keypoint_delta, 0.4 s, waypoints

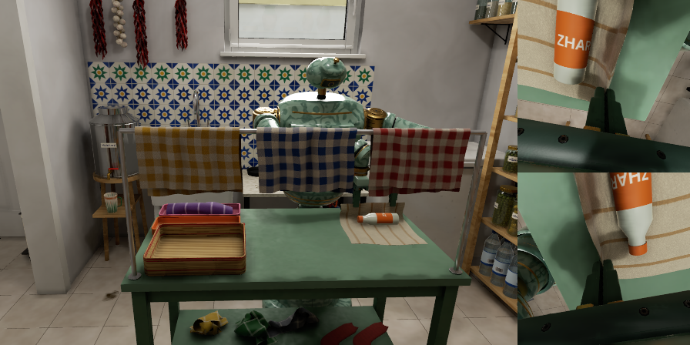R 385 531 1300, 0 100 0, 5 0 -100, 2. L 530 529 1307, 0 100 1, -5 -1 100, 2. Base. Camera 596, 0 30 95, 100 -2 0

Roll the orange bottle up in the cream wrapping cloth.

R501493475500501505500501496 L501493477500500504500500495 B500500500
